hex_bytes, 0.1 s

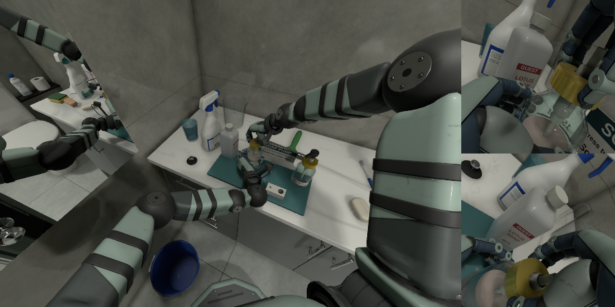R 95 464 466, 2 100 0, -60 1 80, 41, tips 14 13 105, 21 65 105, 5 67 105, -8 34 52. L 93 525 461, 53 25 81, 84 0 -54, 60, tips 15 -4 105, 19 -77 105, 4 -77 105, -10 -76 102. Base. Head -12 48. Camera 607, 0 75 67, 100 0 0

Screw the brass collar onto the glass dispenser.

8008008008077F7A53AE28008008008008008008008008008008008008008008008008008006FC800800800800800800800800800800800800800800800800800
